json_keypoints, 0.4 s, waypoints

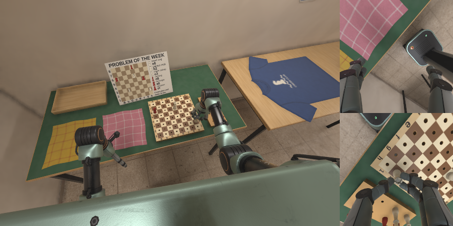R 535 -255 79, 5 6 -100, 62 78 8, 11, tips 0 -13 146, 12 16 146, -12 13 147. L 346 232 158, 0 0 -100, -72 -70 0, 126, tips 0 75 145, 12 -74 147, -12 -74 147. Base. Head -9 57. Camera 122 -11 829, 53 -8 -84, -15 -99 0
{"right": {"points": [528.6, -262.2, 199.1, 525.1, -266.8, 78.3, 544.3, -243.0, 80.7], "thumb": [0.0, -13.1, 145.6], "index": [11.5, 16.2, 146.4], "middle": [-11.5, 13.3, 146.9]}, "left": {"points": [346.0, 231.7, 277.9, 293.3, 180.9, 158.0, 398.0, 282.8, 157.8], "thumb": [0.0, 75.1, 145.4], "index": [11.5, -74.1, 146.5], "middle": [-11.5, -74.1, 146.5]}, "base": [0.0, 0.0, 0.000], "head": [-0.149, 0.999]}

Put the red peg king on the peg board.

{"right": {"points": [529.0, -285.0, 249.4, 517.3, -298.4, 127.6, 553.6, -257.8, 132.0], "thumb": [0.0, -26.6, 145.7], "index": [11.5, 24.9, 146.5], "middle": [-11.5, 25.4, 147.0]}, "left": {"points": [346.1, 231.7, 277.8, 293.4, 181.0, 157.9, 398.1, 282.8, 157.8]}, "base": [0.0, 0.1, -0.001]}
